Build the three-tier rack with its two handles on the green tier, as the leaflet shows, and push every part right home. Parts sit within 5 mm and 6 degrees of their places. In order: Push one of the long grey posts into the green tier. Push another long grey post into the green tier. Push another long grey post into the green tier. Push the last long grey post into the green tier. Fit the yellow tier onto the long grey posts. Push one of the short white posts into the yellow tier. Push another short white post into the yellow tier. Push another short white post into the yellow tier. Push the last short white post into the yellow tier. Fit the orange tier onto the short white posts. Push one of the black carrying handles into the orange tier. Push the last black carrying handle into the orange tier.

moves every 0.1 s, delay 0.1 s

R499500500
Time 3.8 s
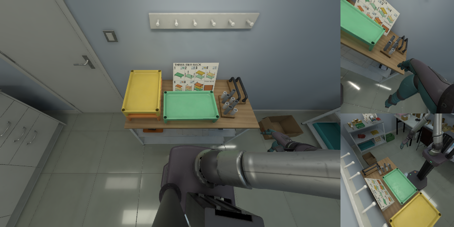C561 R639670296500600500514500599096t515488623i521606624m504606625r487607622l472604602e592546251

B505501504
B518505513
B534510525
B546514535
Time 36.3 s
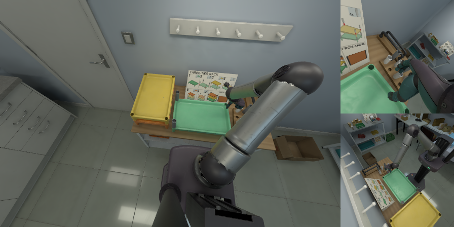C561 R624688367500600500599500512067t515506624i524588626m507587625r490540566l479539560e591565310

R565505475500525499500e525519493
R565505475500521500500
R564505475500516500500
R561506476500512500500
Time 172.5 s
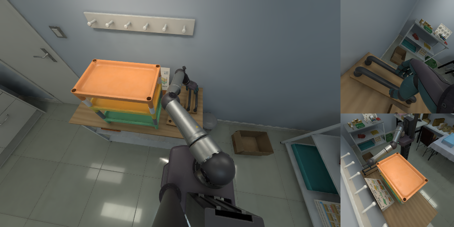C561 R548706424502599512599500486050t515514624i520579625m504579626r488580621l473582609e502627336

R501508499
hold
hold
hold
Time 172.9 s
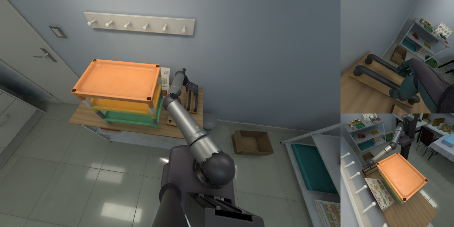C561 R548708424502599512599500486050t515514624i520579625m504579626r488580621l473582609e503628336

hold
hold
hold
R500498500
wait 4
R501508500t500505500i501495500m500495500r500495500l500496500
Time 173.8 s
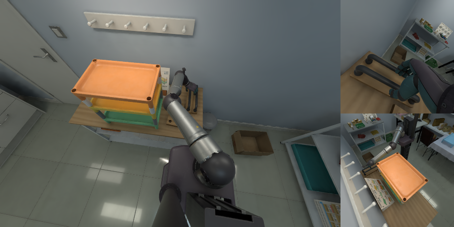C561 R548708424502599512599500486050t515514624i520579625m504579626r488580621l473582609e503628336

R500517501
R501524501t500505500i500495500m500494500r500495500l500496500
R500525501t500504500i500495500m500494500r500495500l500496500
R500522500t500504500i500495500m500494500r500495500l500496500
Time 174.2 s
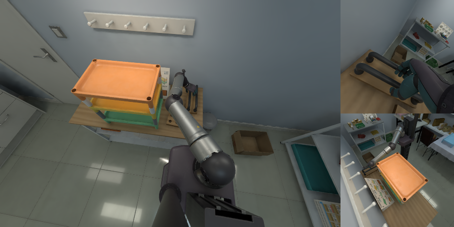C561 R548715425502599512599500486039t515520624i521573625m504572626r488574621l473577609e507633337

R500518499i500495500m500494500r500495500l500496500
R501511499t500504500i500495500m500494500r500495500l500496500
Rt500504500i500495500m500494500r500495500l500496500
Rt500504500i500495500m500494500r500495500l500496500
